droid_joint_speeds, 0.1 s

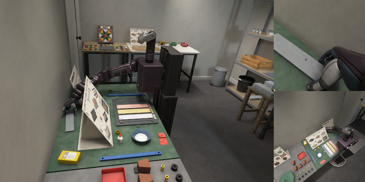R joints 70 4 -77 64 47 -54 55, 614 132 15, -3 27 -96, 97 24 4, 43, tips 13 1 104, 13 77 106, 5 37 62, -8 34 54, -17 33 49. Torso joints 572. Base. Camera 399 1223 765, -19 -87 -46, -98 18 7

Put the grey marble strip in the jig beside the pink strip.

[-0.15, -0.03, 0.17, -0.01, -0.04, 0.23, 0.26, 0.47, 0.000, 0.000, 0.000, 0.000, 0.000, 0.000, 0.000, 0.000, 0.000, 0.000, 0.000, 0.000, 0.000, 0.000, 0.000, 0.000, 0.000, 0.000, 0.00]
